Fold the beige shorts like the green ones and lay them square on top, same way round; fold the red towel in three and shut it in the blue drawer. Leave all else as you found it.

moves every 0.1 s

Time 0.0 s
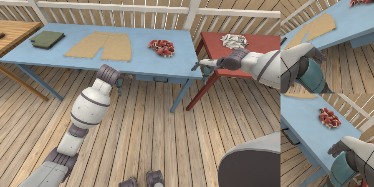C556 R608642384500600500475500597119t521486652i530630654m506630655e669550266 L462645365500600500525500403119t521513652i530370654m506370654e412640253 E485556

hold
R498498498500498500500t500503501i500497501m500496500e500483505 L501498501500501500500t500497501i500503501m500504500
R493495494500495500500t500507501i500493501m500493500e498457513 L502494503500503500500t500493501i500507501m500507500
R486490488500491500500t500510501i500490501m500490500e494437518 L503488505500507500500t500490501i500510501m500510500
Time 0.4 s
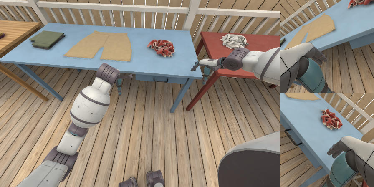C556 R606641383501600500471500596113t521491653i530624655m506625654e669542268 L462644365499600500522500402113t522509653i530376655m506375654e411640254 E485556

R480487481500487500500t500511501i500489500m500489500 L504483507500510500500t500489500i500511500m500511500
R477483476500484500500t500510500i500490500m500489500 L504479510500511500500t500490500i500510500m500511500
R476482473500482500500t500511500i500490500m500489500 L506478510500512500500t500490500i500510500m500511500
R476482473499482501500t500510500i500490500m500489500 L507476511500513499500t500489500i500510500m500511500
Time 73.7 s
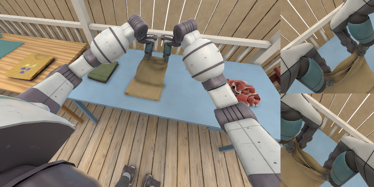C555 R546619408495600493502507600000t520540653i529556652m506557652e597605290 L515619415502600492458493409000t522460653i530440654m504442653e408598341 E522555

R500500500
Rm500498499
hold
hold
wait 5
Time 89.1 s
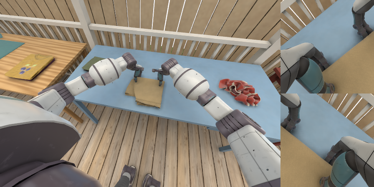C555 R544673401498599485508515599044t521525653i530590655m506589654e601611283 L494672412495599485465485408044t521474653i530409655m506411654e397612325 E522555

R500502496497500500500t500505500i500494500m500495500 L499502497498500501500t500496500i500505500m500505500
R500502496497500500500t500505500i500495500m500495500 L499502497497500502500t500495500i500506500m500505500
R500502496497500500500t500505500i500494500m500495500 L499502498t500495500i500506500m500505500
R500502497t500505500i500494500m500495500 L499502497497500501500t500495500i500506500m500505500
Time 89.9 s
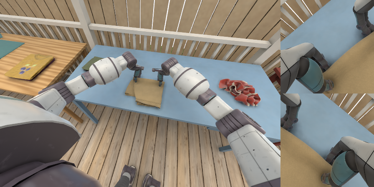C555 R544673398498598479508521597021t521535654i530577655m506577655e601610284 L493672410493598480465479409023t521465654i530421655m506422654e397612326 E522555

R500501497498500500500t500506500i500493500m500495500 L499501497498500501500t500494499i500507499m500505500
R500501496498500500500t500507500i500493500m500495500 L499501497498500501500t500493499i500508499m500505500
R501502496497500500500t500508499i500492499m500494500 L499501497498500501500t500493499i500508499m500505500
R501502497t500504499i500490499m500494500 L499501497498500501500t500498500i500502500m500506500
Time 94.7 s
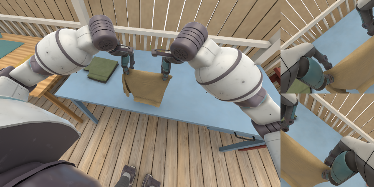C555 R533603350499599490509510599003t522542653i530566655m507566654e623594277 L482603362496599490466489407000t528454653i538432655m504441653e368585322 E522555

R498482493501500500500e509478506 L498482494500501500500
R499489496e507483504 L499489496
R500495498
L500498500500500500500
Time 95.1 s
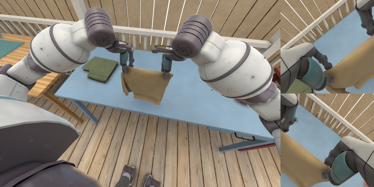C555 R533599349499600490509510599003t522542653i530566655m507566654e626587279 L482599361496599490465489407000t528454653i538432655m504441653e368583323 E522555

hold
hold
hold
hold
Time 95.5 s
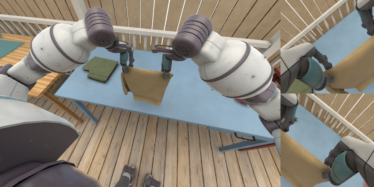C555 R533599349499600490509510599003t522542653i530566655m507566654e626587279 L482599361496599490465489407000t528454653i538432655m504441653e369583323 E522555

hold
hold
hold
hold
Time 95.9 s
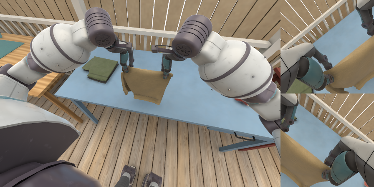C555 R533599349499599490509510599003t522542653i530566655m507566654e626587279 L482599361496599490465489407000t528454653i538432655m504441653e368583323 E522555

hold
hold
hold
B500501500
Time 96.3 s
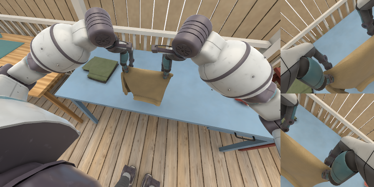C555 R533599349499599490509510599003t522542653i530566655m507566654e626587279 L482599361496599490465489407000t528454653i538432655m504441653e368583323 E522555

B500504500
B500507499
B499510499
B499512499
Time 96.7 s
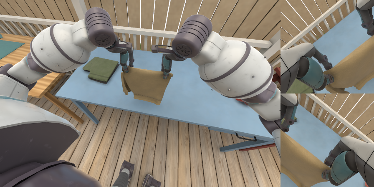C555 R533599349499599490509510599003t522542653i530566655m507566654e625587279 L482599361496599490465489407000t528454653i538432655m504441653e368583323 E522555

B499515499
B499517499
B499520499
B499522499
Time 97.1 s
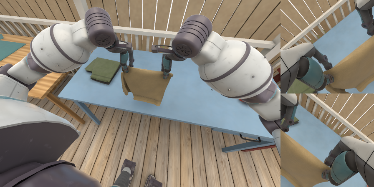C555 R533599349499600490509510599003t522542653i530566655m507566654e626587279 L482599361496599490465489407000t528454653i538432655m504441653e369583323 E522555

B499524498
B499526498
B498529498
B498531498
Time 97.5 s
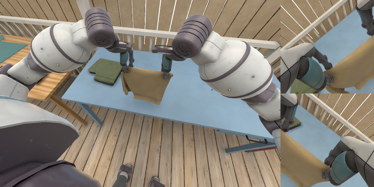C555 R533599349499599490509510599003t522542653i530566655m507566654e627587279 L482599361496599490465489407000t528454653i538432655m504441653e370583323 E522555

B498533498
B499534498
B498536497
B498537497
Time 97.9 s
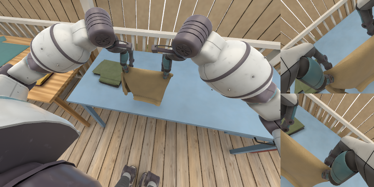C555 R533599349499599490509510599003t522542653i530566655m507566654e627587279 L482599361496599490465489407000t528454653i538432655m504441653e370583322 E522555

B498538497
B498539498
B498541497
B498542497
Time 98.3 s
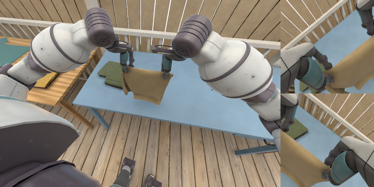C555 R533599349499600490509510599003t522542653i530566655m507566654e627587279 L482599361496599490465489407000t528454653i538432655m504441653e370583323 E522555

B498542497
B498542497
B498542497
B497542497
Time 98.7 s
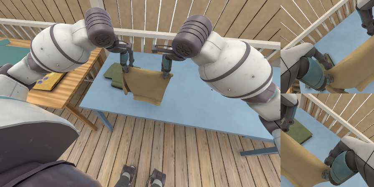C555 R533599349499599490509510599003t522542653i530566655m507566654e628587278 L482599361496599490465489407000t528454653i538432655m504441653e370583323 E522555

B497542497
B498542497
B498542497
B498541498
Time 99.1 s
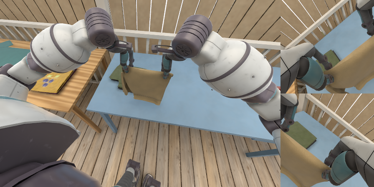C555 R533599349499600490509510599003t522542653i530566655m507566654e628587278 L482599361496599490465489407000t528454653i538432655m504441653e371583322 E522555

B498541498
B498539497
B498538497
B498537497
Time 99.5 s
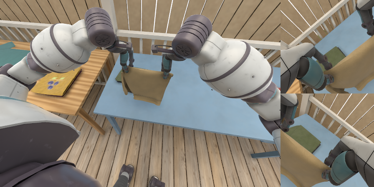C555 R533599349499599490509510599003t522542653i530566655m507566654e628587278 L482599361496599490465489407000t528454653i538432655m504441653e370583323 E522555

B498536498
B498534498
B498532498
B498530498
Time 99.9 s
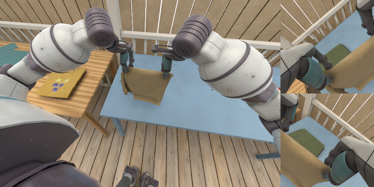C555 R533599349499599490509510599003t522542653i530566655m507566654e627587279 L482599361496599490465489407000t528454653i538432655m504441653e370583323 E522555

B499528498
B499526498
B499524498
B499521498
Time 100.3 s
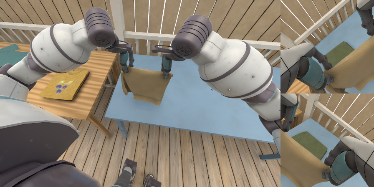C555 R533599349499599490509510599003t522542653i530566655m507566654e627587279 L482599361496599490465489407000t528454653i538432655m504441653e370583323 E522555

B499519499
B499516499
B499514499
B499511499
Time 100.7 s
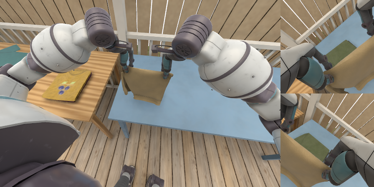C555 R533599349499599490509510599003t522542653i530566655m507566654e626587279 L482599361496599490465489407000t528454653i538432655m504441653e369583323 E522555

B499509500
B500506500
hold
hold
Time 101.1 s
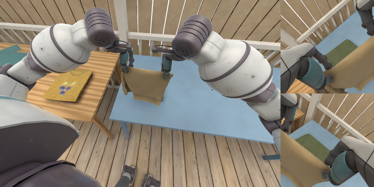C555 R533599349499599490509510599003t522542653i530566655m507566654e626587279 L482599361496599490465489407000t528454653i538432655m504441653e369583323 E522555

hold
hold
hold
hold
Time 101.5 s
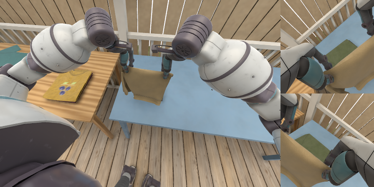C555 R533599349499599490509510599003t522542653i530566655m507566654e626587279 L482599361496599490465489407000t528454653i538432655m504441653e368583323 E522555

hold
L500500500
hold
hold
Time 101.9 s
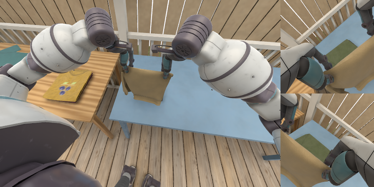C555 R533599349499599490509510599003t522542653i530566655m507566654e626587279 L482599361496599490465489407000t528454653i538432655m504441653e368583323 E522555

hold
hold
R500500500
hold
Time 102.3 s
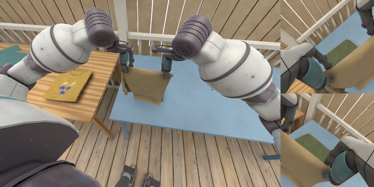C555 R533599349499599490509510599003t522542653i530566655m507566654e626587279 L482599361496599490465489407000t528454653i538432655m504441653e369583323 E522555

hold
hold
hold
hold
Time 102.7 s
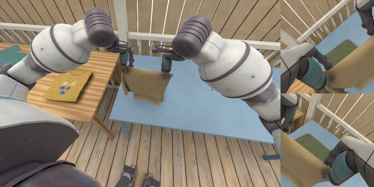C555 R533599349499599490509510599003t522542653i530566655m507566654e626587279 L482599361496599490465489407000t528454653i538432655m504441653e368583323 E522555

hold
hold
hold
R501502503 L501502503
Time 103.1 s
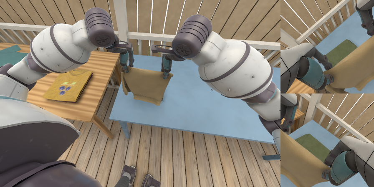C555 R533599349499599490509510599003t522542653i530566655m507566654e626587279 L482599361496599490465489407000t528454653i538432655m504441653e368583323 E522555

R503504506 L503504506
R505508510499500500500 L504508510499500500500
R506510513 L506510513
R507514516498500500500 L507513517499500500500
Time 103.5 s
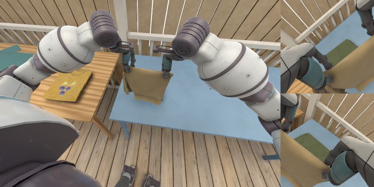C555 R535603353499599489509511599003t522542653i530566655m507566654e626588279 L484603365496599489465488407000t528454653i538432655m504441653e371585324 E522555

R508516519 L507514520499501500500
R508518522499500500500 L508517523499501501500
R508520525499500500500 L508520525499501501500
R508522526498500500500 L508522526498500500500
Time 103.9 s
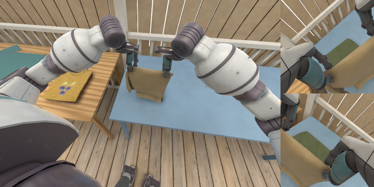C555 R538611362499599486509514599003t522542653i530566655m507566654e624590279 L487610375495599487465486408000t528454653i538432655m504441653e376590326 E522555

R507523527498500501500 L507522527498500500500
R506523526498500501500 L506523526498500500500
R506523526e494502504 L506522526499500500500
R506523526499500500500 L506523526499500501500
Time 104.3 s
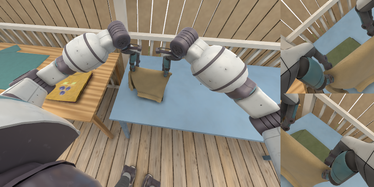C555 R541620373499598482508518598003t522542653i530566655m507566654e622592280 L490620385494598483465482408000t528454653i538432655m504441653e381594328 E522555

R506523526499500500500 L506523526499500501500
R505524526498500500500 L505524526498500500500
R505524526498500500500 L505524525498500500500
R505524525498500501500 L505524526
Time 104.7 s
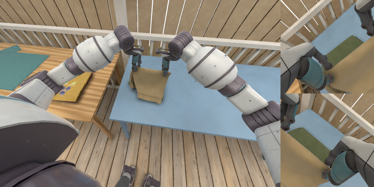C555 R544630383499598479508521597003t522542653i530566655m507566654e617593283 L492629396493598480465479409000t528454653i538432655m504441653e387598330 E522555

R504524525 L506524525499500501500
R505525525498500500500 L506524525498501501500
R505522524498500500500 L506522524498501501500
R503514516 L503515516499500500500
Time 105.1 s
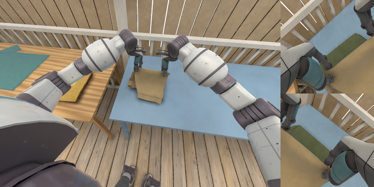C555 R546640393498597475508525596003t522542653i530566655m507566654e611595287 L494639406491597477465475410000t528454653i538432655m504441653e395601333 E522555

R501505506 L501506506
hold
hold
hold
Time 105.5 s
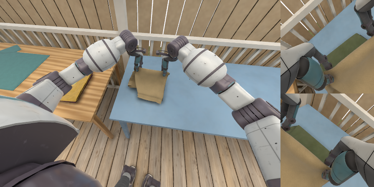C555 R546640394498597476508524597003t522542653i530566655m507566654e611595288 L494639406492597477465476409000t528454653i538432655m504441653e396602333 E522555

hold
R500501502
L500500501
hold
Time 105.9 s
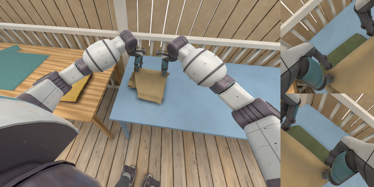C555 R546640394498597476508524597003t522542653i530566655m507566654e610595288 L494640406492597477465476409000t528454653i538432655m504441653e395602333 E522555

hold
hold
hold
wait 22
R501501502 L500502501
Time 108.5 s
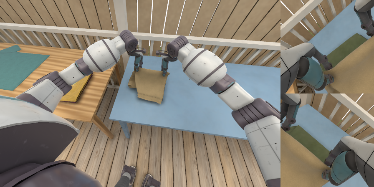C555 R546640394498597476508524597003t522542653i530566655m507566654e610595288 L494640406492597477465476409000t528454653i538432655m504441653e396602333 E522555

R503510510498500500500 L502510510498500501500
R505519519497500500500e487497511 L504519519497500501500
R506526525496500500500e483497514 L506525526496500501500
R506526527496500500500 L506526527497500501500
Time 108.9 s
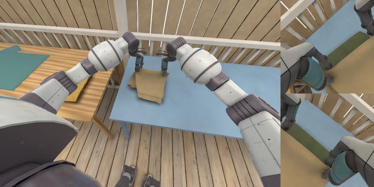C555 R548648401498596471508529595003t522542653i530566655m507566654e606594291 L496647414490596473466471411000t528454653i538432655m504441653e401603335 E522555

R505526525496500501500 L506525525497501501500m503510495
R505524523497500501500 L505524523497501501500
R504522522498500500500 L506521522498500501500
R503521520497501500500 L506520520498500502500
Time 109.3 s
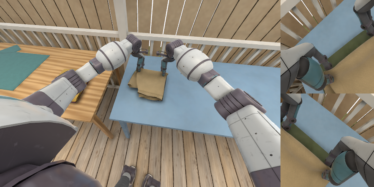C555 R550658411497594466508534594003t522542653i530566655m507566654e596594298 L498657423488594468466466412000t528454653i538432655m504442654e412604339 E522555

R502518517 L505518516498500502500e519498508
R502515514498500500500t504538484 L504515514498500501500e515497507
R502512510 L503511510
R501508507499500499500 L503508507499500500500
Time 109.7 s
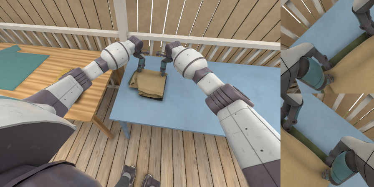C555 R551663416496593463508537592003t522542653i530566655m507566654e587592303 L500663428487593465467463413000t527454653i538432655m504442654e419604342 E522555

R501504503
R500502501500500500500
L500501500
hold
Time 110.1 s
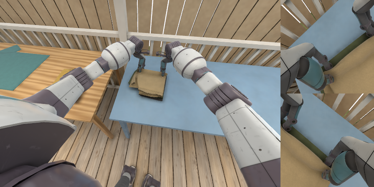C555 R551664416497593463508538592003t522542653i530566655m507566654e585592304 L500663429487593465467463413000t527454653i538432655m504442654e420604342 E522555

hold
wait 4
R500500501503500500500t504536485i499477489m500488494 L501500501503500499500t499468486i491521490m503508495
R500499501505500499500t502521492i499491495m499499497 L501499501505500498500t497483493i492510495m502497498
R501499501506500499500t500499498i500510499m499513499 L501499501506500498500t495505499i495494499m500481501
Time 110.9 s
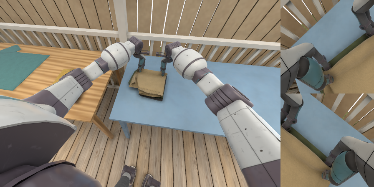C555 R551664417497594466508534594004t521542653i529566655m507566654e587593303 L500663429488594468466466412000t526454653i532430655m505440653e419604341 E522555

R501498501507500499500t500488500i501516500m499514499 L501497502506500498500t495516500i498484499m501479501
R501498502507500500500t500485501i501519500m500518501 L501498501506500498500t496518501i498484499m501483500
R500498501507500500500t500485501i501517500m500512501 L501499500506500497500t497517501i498484500m501485500
R501498501506500500500t500495500i500506500m500506501 L501499500506500497500t499506500i500495500m500492500
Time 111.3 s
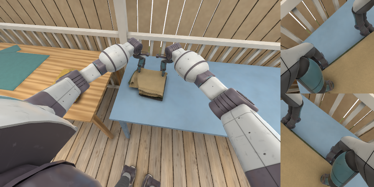C555 R551663418498597475509525596035t521530653i530586654m506585654e592596299 L501663430491597476466475410034t521470653i529414654m506418654e415606339 E522555

R500498500506500499500 L501498501506500498500t500500501i500500501
R500498501506500499500t500502500i500497500m500499500 L501499501506500498500t501497500i501503500m500500501
R501498501507500500500i500498500e511503493 L501499501506500497500t501496500i500501500
R501499501507500500500 L501499501506500497500t501490498i500504499m500503499
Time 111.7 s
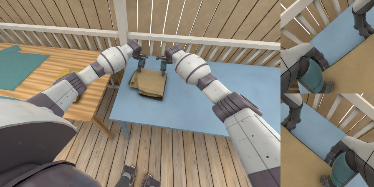C555 R551662418499599484509516598036t522530653i530586654m506586655e596597296 L502662431494599485465484408036t521470653i530414655m506414655e411607337 E522555

R500498501506500500500 L501498501506500498500t501488498i500505499m500504499
R500498502504500500500 L501498501505500499500t500492499i500504499m500503499
R500496503503500500500 L501497503503500499500t500498500i500501500
R501495505503500500500 L501495505503500498500t500502500
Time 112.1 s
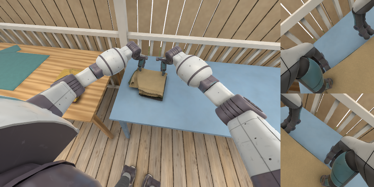C555 R551661419499600490509510599036t522530653i530586654m506586655e598598294 L502661432497600491464491407022t522460652i530418654m506417654e409608335 E522555

R502496506504500499500 L501496506503500498500t500503501
R502498507504500499500 L501497507503500499500t499508502i500498501m500498501
R501498508504500500500 L502498508504500499500t499508502i500497501m500497501
R502499509504500500500 L502500509504500499500t500506501
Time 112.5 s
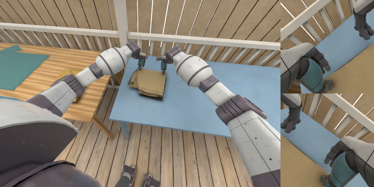C555 R552660422500600496509504600036t522530653i530586654m506586655e598598294 L503659435499600496464496407031t521467654i530416655m506416654e409608335 E522555

R502501508504500500500 L502502508503500499500t500503500i500499500
R502504507 L502503508503500499500
R502505506 L501504506
R501507504501500500500 L501507504
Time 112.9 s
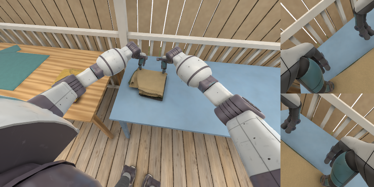C555 R553661426500600499508501600036t522530653i530586654m506586655e597599294 L503661438500600500464500407035t521470654i530415655m506414655e410609335 E522555

R501507503 L501507503
L501505501
R500500501 L500501500
R500493500 L499494500
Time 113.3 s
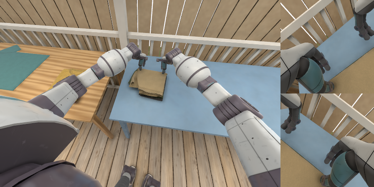C555 R553662426500600500508500600036t522530653i530586654m506586655e596599294 L504662439500600500464500407035t521470654i530415655m506414655e411610335 E522555

R500487500t500501500 L499488500
R500481500 L500481500t501499499
R500479500e506490503 L501479500t500499500
R500481500e506490503 L500480500
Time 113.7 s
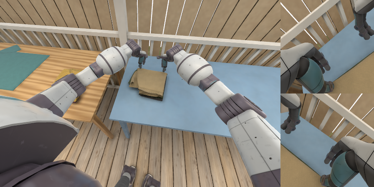C555 R553656426500600500509500600035t522530653i530586654m506586655e598597295 L504656439500600500464500407034t521469653i530415655m506414655e410608336 E522555

R500483500 L500483500
R500491500 L500490500
hold
hold
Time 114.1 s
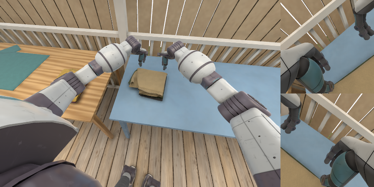C555 R553652426500600500509500600035t522530653i530586654m506586655e599595296 L504651439500600500464500407034t521469654i530415655m506414655e410606337 E522555

hold
hold
hold
R499500499
R499499499 L500500499
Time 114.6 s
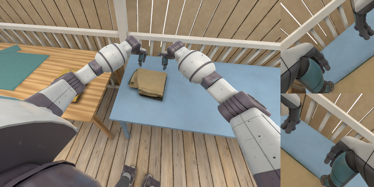C555 R553651426500600500509500600035t522530653i530586654m506586655e599595295 L504651439500600500464500407034t521469654i530415655m506414655e410606337 E522555

hold
hold
hold
R503498494t500498500i500502500m500502500 L499499498
